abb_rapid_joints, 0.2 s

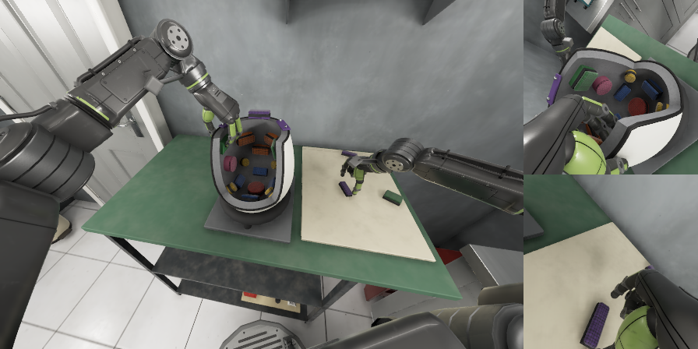R joints 97 87 -104 111 64 -53 41, 457 -435 54, 0 0 -100, 99 -14 0, 51, tips 15 1 124, 15 92 126, 6 44 74, -10 40 66, -22 39 59. L joints 101 5 -72 49 109 -94 -73, 545 -23 245, 25 7 -97, 48 86 18, 27, tips 16 -21 124, 28 -63 124, 5 -62 124, -10 -43 56, -22 -42 51. Torso joints 431. Base. Camera 103 -23 501, 71 -18 -68, -24 -97 0
T_ROB_R: MoveAbsJ [97.0,87.0,-103.8,111.3,64.1,-53.4,41.4], vmax, fine, tool0;
T_ROB_R: g_MoveTo 51.3;
T_ROB_R: Set_thumb [15.1,1.4,124.3];
T_ROB_R: Set_index [15.0,91.7,125.6];
T_ROB_R: Set_middle [6.5,43.9,74.0];
T_ROB_R: Set_ring [-9.9,40.0,66.0];
T_ROB_R: Set_little [-21.5,38.9,59.2];
T_ROB_L: MoveAbsJ [101.1,5.0,-72.5,49.1,109.3,-94.1,-73.0], vmax, fine, tool0;
T_ROB_L: g_MoveTo 26.6;
T_ROB_L: Set_thumb [16.0,-21.2,124.2];
T_ROB_L: Set_index [28.2,-63.3,124.4];
T_ROB_L: Set_middle [5.0,-62.3,124.4];
T_ROB_L: Set_ring [-9.9,-43.0,55.9];
T_ROB_L: Set_little [-21.8,-41.7,50.6];
Set_torso [431.0];
Set_base [0.0,0.0,0.0];

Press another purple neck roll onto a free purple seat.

T_ROB_R: MoveAbsJ [95.9,86.8,-104.4,110.9,63.1,-51.8,42.1], vmax, fine, tool0;
T_ROB_R: g_MoveTo 50.9;
T_ROB_R: Set_thumb [15.2,1.5,124.3];
T_ROB_R: Set_index [15.1,91.3,125.6];
T_ROB_R: Set_middle [6.4,43.9,73.2];
T_ROB_R: Set_ring [-9.9,40.0,66.2];
T_ROB_R: Set_little [-21.3,38.9,59.3];
T_ROB_L: MoveAbsJ [101.1,4.8,-72.7,49.4,109.0,-93.8,-73.2], vmax, fine, tool0;
T_ROB_L: g_MoveTo 11.6;
T_ROB_L: Set_thumb [22.4,-76.5,94.7];
T_ROB_L: Set_index [19.4,-38.9,113.3];
T_ROB_L: Set_middle [4.4,-38.2,110.3];
T_ROB_L: Set_ring [-10.1,-42.4,55.7];
T_ROB_L: Set_little [-21.1,-40.9,51.3];
Set_base [0.0,0.1,0.0];
